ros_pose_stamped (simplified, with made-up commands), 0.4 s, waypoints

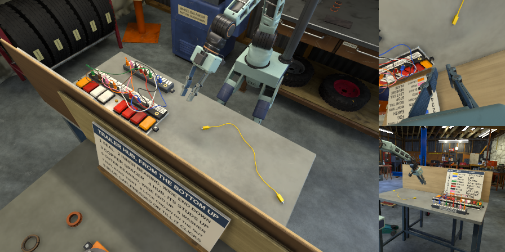R 627 -89 189, 59 -13 -80, 20 98 -1, 28. Base. Camera 1155 255 836, -50 -31 -81, -56 83 3
pose: {position: {x: 0.6273, y: -0.0892, z: 0.1892}, orientation: {x: 0.097, y: 0.944, z: -0.035, w: 0.314}}
gripper: {position: 0.0277}
base: {forward: 0.0000, left: 0.0000, turn_left: 0.000}

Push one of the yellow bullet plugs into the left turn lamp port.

pose: {position: {x: 0.6274, y: -0.0895, z: 0.1891}, orientation: {x: 0.097, y: 0.944, z: -0.035, w: 0.314}}
base: {forward: 0.0019, left: 0.0427, turn_left: 0.000}
